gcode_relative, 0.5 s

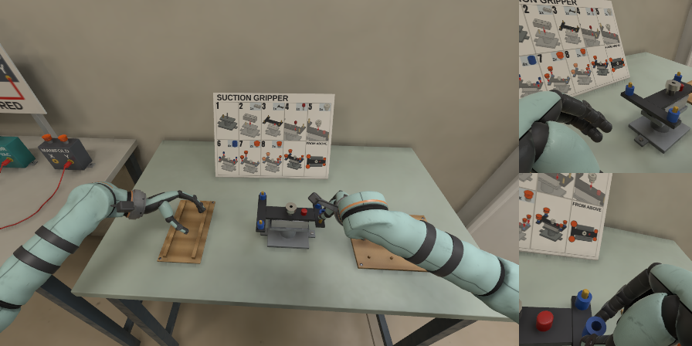R 482 -135 142, 21 37 -91, 85 -53 -1, 6, tips 13 25 105, 13 51 105, 5 37 60. L 439 187 151, -26 -72 -65, -94 34 0, 55, tips 12 -6 105, 18 -73 106, 3 -73 106. Base. Camera 98 5 626, 73 4 -68, 6 -100 0

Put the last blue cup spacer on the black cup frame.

T1 G91 G1 X0.3 Y-0.4 Z-14.6 A0.0 B0.2 C0.0 S0.0
